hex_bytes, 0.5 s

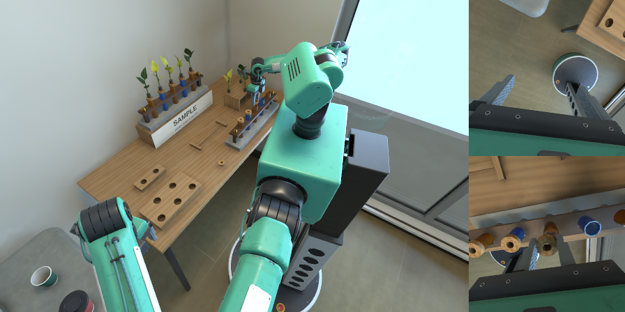R 118 823 1144, -1 100 0, 55 1 84, 32. L -239 630 212, 0 100 0, 35 0 94, 110. Base. Camera 1852, 0 75 66, 100 0 0

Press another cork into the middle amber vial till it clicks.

7F5867881800800800CBC805800802800800800000800800800
